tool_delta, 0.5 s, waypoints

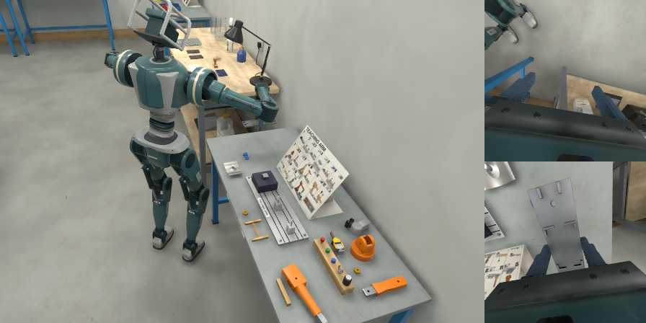R 145 1000 1643, 1 100 0, -28 0 96, 58. L -460 1092 1966, 0 100 0, -35 0 94, 110. Base. Camera 1956, 3 62 78, 100 -5 0

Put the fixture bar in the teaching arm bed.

R500500499500500500490 L500500500 B495494470
